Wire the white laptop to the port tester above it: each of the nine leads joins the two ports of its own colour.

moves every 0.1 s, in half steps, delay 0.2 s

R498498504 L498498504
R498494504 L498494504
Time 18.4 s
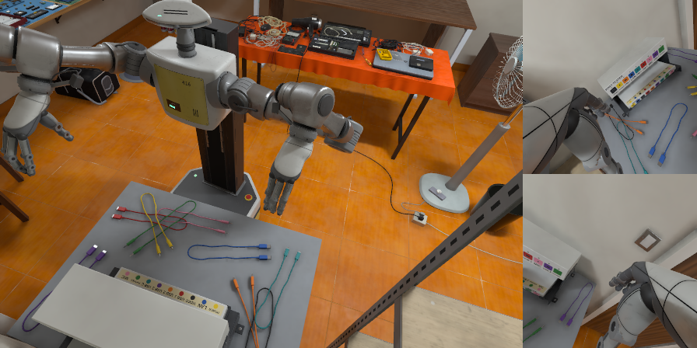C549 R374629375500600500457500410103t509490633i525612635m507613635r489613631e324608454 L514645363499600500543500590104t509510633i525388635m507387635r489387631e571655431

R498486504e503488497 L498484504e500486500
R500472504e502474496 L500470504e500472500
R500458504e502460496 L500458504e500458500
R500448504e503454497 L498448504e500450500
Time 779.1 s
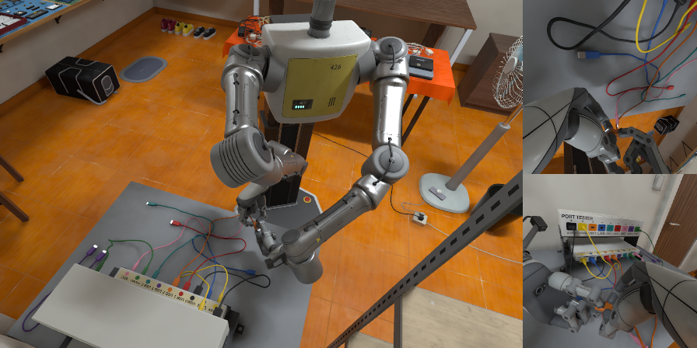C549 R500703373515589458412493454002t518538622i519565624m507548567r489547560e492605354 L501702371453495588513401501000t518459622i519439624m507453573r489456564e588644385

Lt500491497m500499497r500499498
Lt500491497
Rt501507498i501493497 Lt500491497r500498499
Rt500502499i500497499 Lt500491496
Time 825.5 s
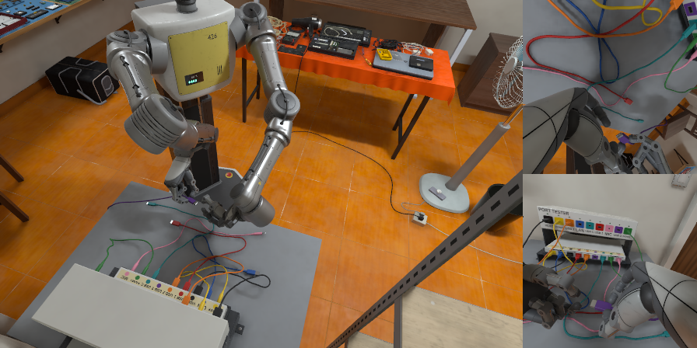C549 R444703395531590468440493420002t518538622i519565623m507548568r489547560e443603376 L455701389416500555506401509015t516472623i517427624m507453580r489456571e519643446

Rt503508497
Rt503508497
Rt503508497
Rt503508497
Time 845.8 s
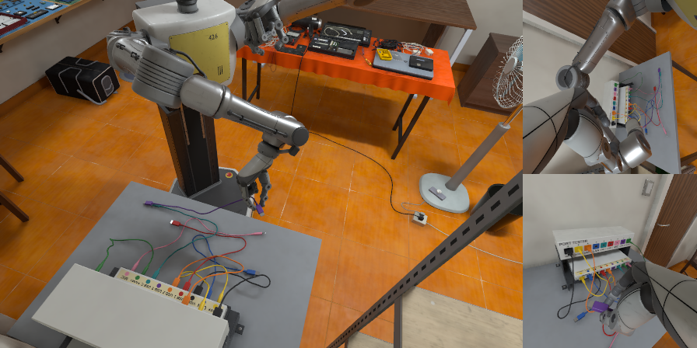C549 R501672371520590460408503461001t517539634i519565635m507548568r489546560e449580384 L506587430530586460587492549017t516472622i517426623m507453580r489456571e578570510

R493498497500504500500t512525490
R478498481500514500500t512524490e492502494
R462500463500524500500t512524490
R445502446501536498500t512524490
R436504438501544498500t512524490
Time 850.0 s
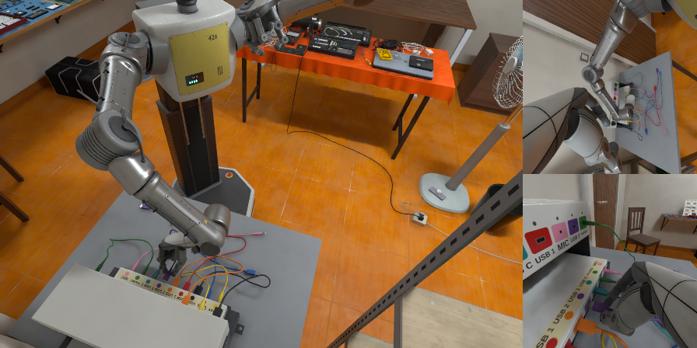C549 R437714337482585451406500535001t517539633i519565635m507548568r489546560e418609367 L505587430530586460587492549017t516472622i517426623m507453580r489456571e578570510

R498498504t513526488i504473487
R497500503t513527488
Rt513527488i505474488
R496498498t513527488
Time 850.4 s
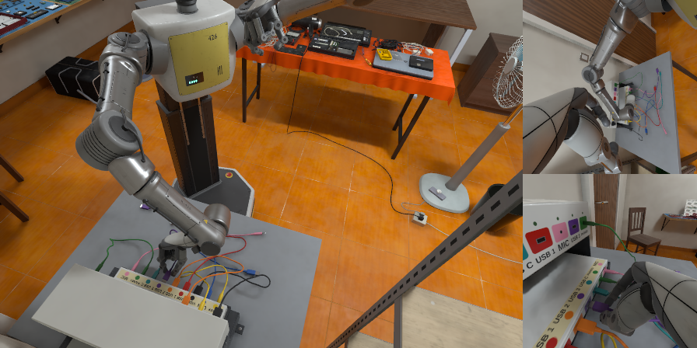C549 R437714337482585451406500535001t517539633i517565635m507548568r489546560e418609367 L505587430530586460587492549017t516472622i517426623m507453580r489456571e578570510

R497498497t513527488
R497498497t513527488
R498498499t513526488
R497498497t513526488
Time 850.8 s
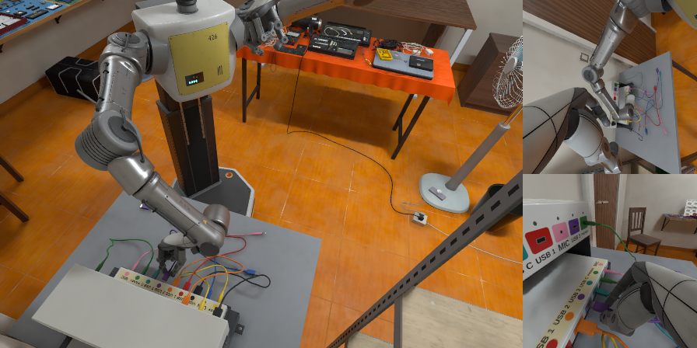C549 R436714336482585451406500535001t517539633i517565635m507548568r489546560e418609367 L505587430530586460587492549017t516472622i517426623m507453580r489456571e578570510

R497498497t513526488
Rt513526489
Rt513526489
Rt513526489
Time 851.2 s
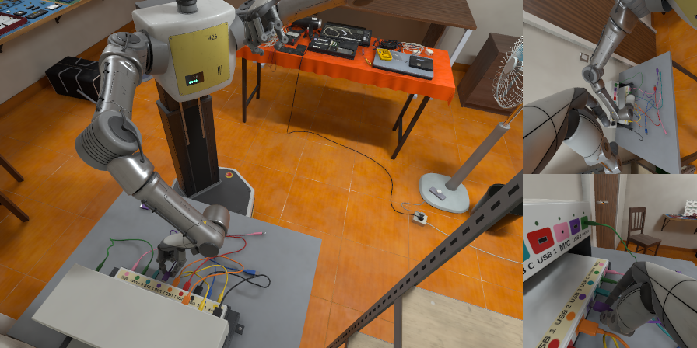C549 R436714336482585451406500535001t517539633i517565635m507548568r489546560e418609367 L505587430530586460587492549017t516472622i517426623m507453580r489456571e578570510

Rt513526489
R497498501t513526489
R499498506t513526489
R501500507500496504500t513526489
R502500505502492510500t513526489
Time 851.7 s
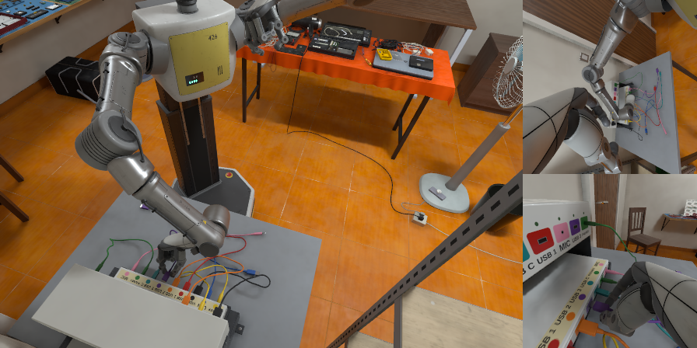C549 R436714336482585451406500535001t517539633i517565635m507548568r489546560e418609367 L505587430530586460587492549017t516472622i517426623m507453580r489456571e578570510

R501498503500492509500t513526488i505473487
Rt513526488
R500498504499498502500t512526489i505474488
Rt512526489
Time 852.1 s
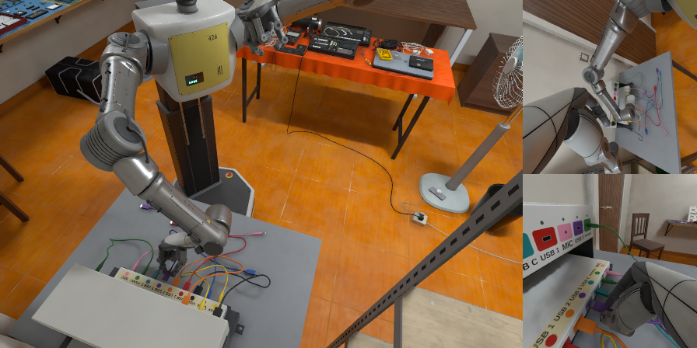C549 R437714337480585451405496531001t517539633i517565635m507548568r489546560e420610368 L505587430530586460587492549017t516472622i517426623m507453580r489456571e578570510

Rt512526489
Rt512526489
Rt512526489
R497498501500498500500t512526489
R496498498t512526489
R497498497t512526489
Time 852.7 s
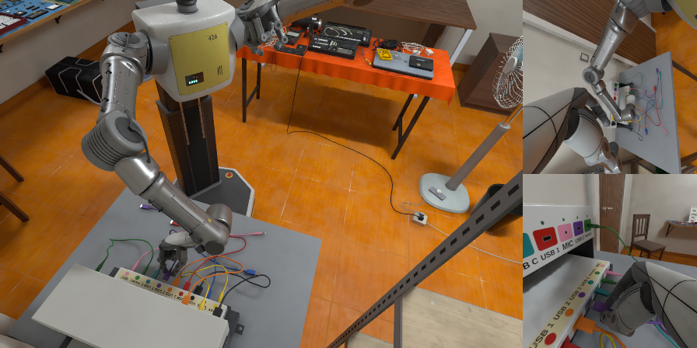C549 R437714337480585450405495530001t517539633i517564635m507548568r489546560e421610368 L505587430530586460587492549017t516472622i517426623m507453580r489456571e578570510

R497498497t512526489
R499498497t512526489
R497498497t512526489
R497498497t512526489
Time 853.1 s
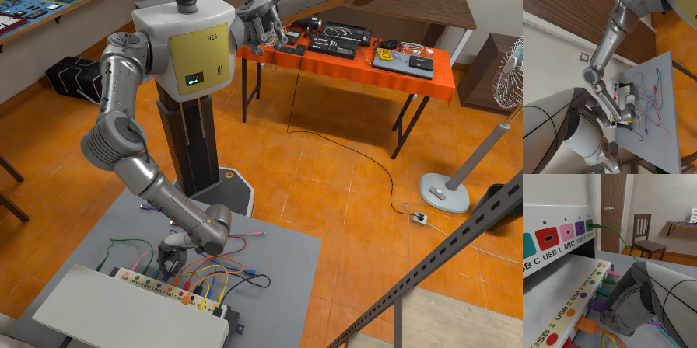C549 R437714336480585450405495529001t517539633i517564635m507548568r489546560e421610368 L505587430530586460587492549017t516472622i517426623m507453580r489456571e578570510

Rt512526489
Rt512526489
Rt512526489
Rt512526489
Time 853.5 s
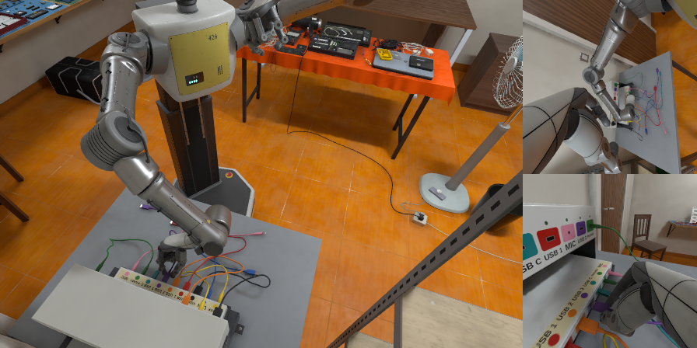C549 R436714336480585450405495529001t517539633i517565635m507548568r489546560e420610368 L505587430530586460587492549017t516472622i517426623m507453580r489456571e578570510

Rt512527488i506472487
Rt512534483i508466481
R497498497t512535482i508465480
Rt512537482i508463480
R495500496t512537481
R494500493t512537481
R495500491t512537481
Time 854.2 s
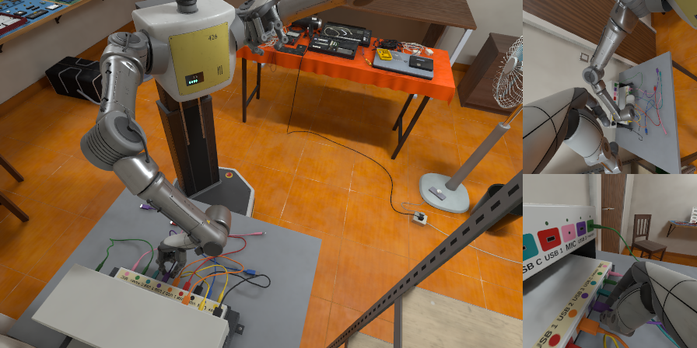C549 R436714335480585451405495530001t517539633i517564634m507548568r489546560e420610368 L505587430530586460587492549017t516472622i517426623m507453580r489456571e578570510

R495498491t512537481
R493498490t512537481
R492500488t512536481i509463479
R492500488t512536481
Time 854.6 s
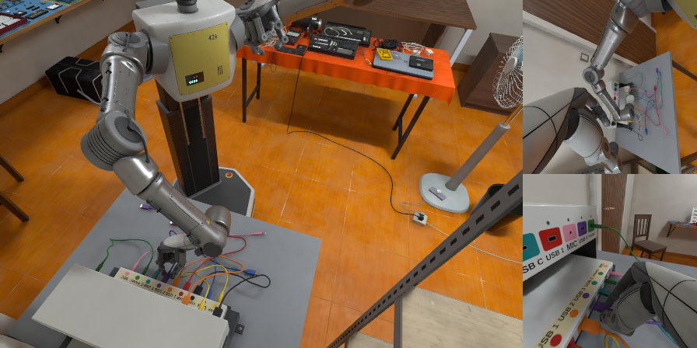C549 R436714335480585451405495529001t517539633i517564635m507548568r489546560e420610368 L506587431530586460587492549017t516472622i517426623m507453580r489456571e578570510

R494500489t512537481
R494498489t512536481
R492500488t512536481
R493500486t512536482
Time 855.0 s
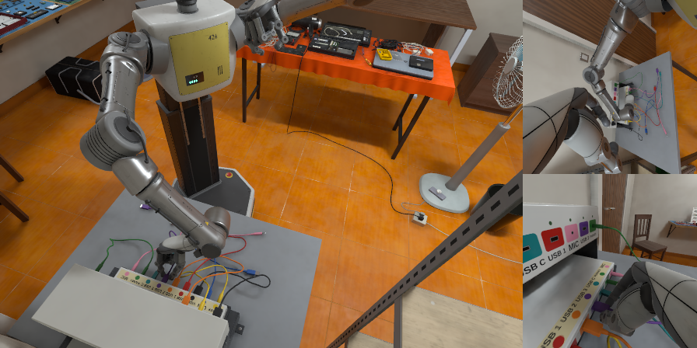C549 R436714334480585451405495529001t517539633i517564635m507548568r489546560e420610368 L506587431530586460587492549017t516472622i517426623m507453580r489456571e578570510

R493500486t512536482
Rt505537481i508463480
Rt505538481
Rt505538481
Rt505537481i508464480
R493498490t504533484i507467483
R496498494t503531486i506469485
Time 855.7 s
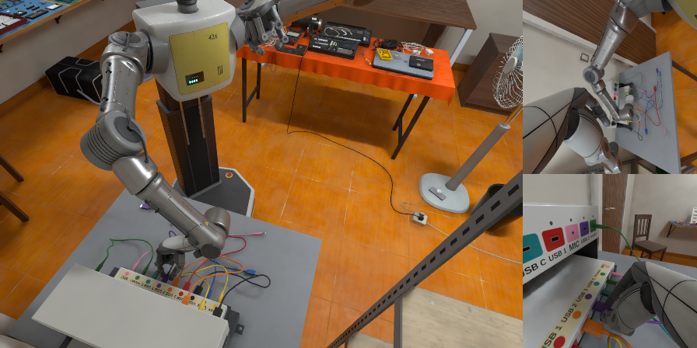C549 R436714334480585451405495529001t517540633i517565635m507548568r489546560e420610368 L506587431530586460587492549017t516472622i517426623m507453580r489456571e578570510

R498500499t503530487i506471487
R499498502t503529487
R500498504t503528488i505472488
R499498506t503527488i505473488
Rt503527489
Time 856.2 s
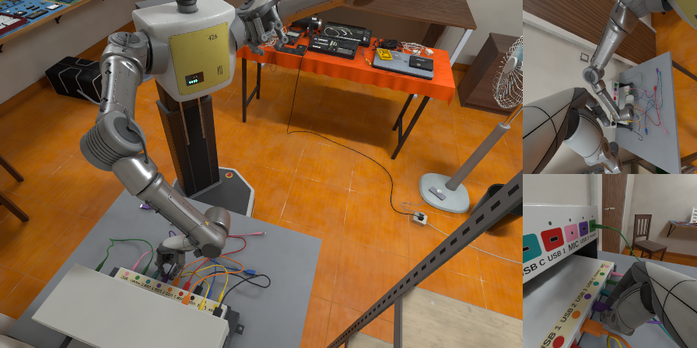C549 R436714334480585451405495530001t517539633i517565635m507548568r489546560e420610368 L505587430530586460587492549017t516472622i517426623m507453580r489456571e578570510

Rt503526489
R500498504t503526489
Rt503526489
Rt502524491i503476490
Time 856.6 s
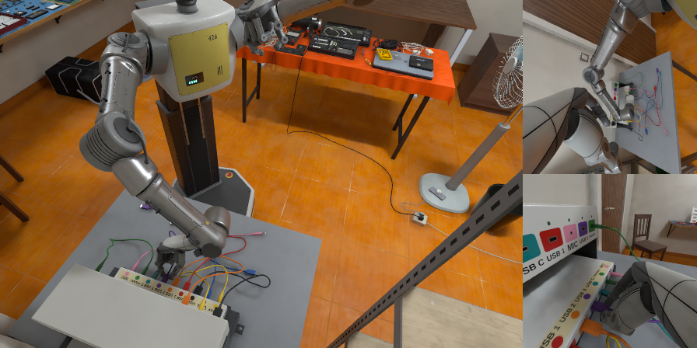C549 R436714334480585450405495530001t517539633i518565635m507548568r489546560e420610368 L505587430530586460587492549017t516472622i517426623m507453580r489456571e578570510

Rt501511496i501489496
R498498504t500500499i501500500
Rt500499500i501501500
hold
R500484504i500501500
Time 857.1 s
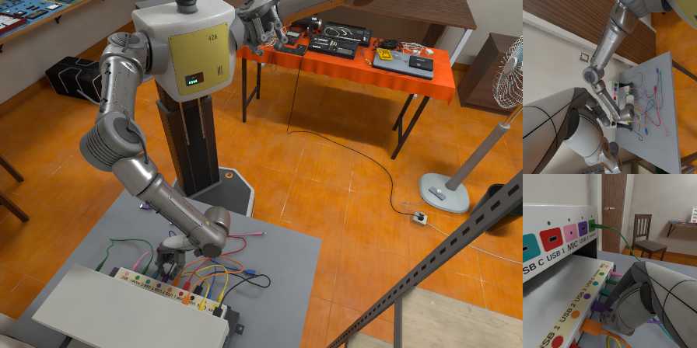C549 R436714334480585450405495530003t517538634i517566635m507548568r489546560e420610368 L505587430530586460587492549017t516472622i517426623m507453580r489456571e578570510

R499466506500502500500t500499500i500502500
R496448522500512500500t500499499
R491438544501524498500t500498500m500499502r500499502e485458500
R483440571502536496500t499497500i499499500m500499506r500498505
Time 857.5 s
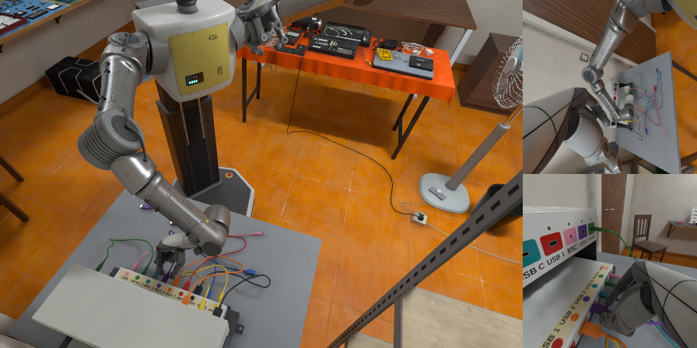C549 R436711335480585450405495530005t516537634i518568635m507548568r489546560e419608368 L505587430530586460587492549017t516472622i517426623m507453580r489456571e578570510

R478446591502546496500m500498508r500499506
R483464576501540498500i499499500m500500506r500499506
R492482536m499501504r500499506
Rm499501504
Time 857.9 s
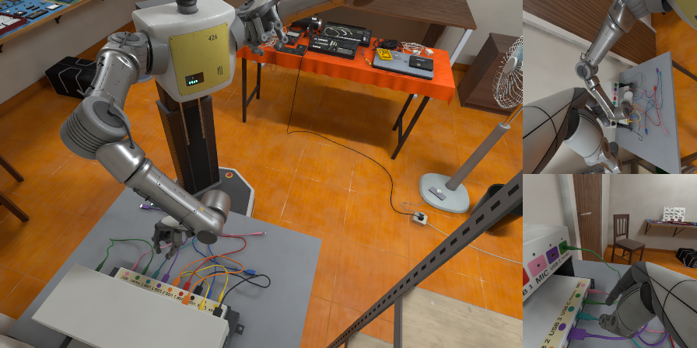C549 R433699348472585456414497551007t516534634i517568635m507547573r489545565e413599367 L505587430530586460587492549017t516472622i517426623m507453580r489456571e578570510

R499500502m500500502
Rt500500501m500500502
Rt499497501i499504501
Rt498487503i499516503
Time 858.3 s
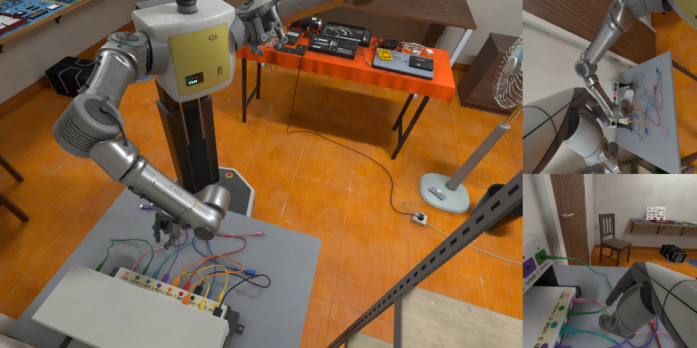C549 R432698352468585459418497558008t516533634i517568635m507547579r489544571e412599367 L505587430530586460587492549017t516472622i517426623m507453580r489456571e578570510

Rt495472502i499531502
Rt494464499i500536498m500500501
Rt496471496i501526496
hold
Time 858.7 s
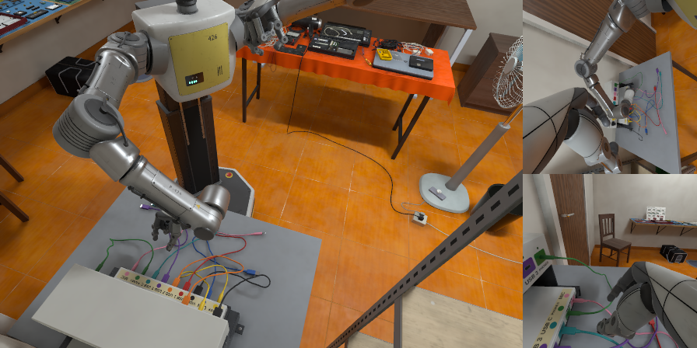C549 R431698353468585459419497558032t513519637i515586639m507547580r489544571e412599367 L505587430530586460587492549017t516472622i517426623m507453580r489456571e578570510

hold
hold
hold
hold
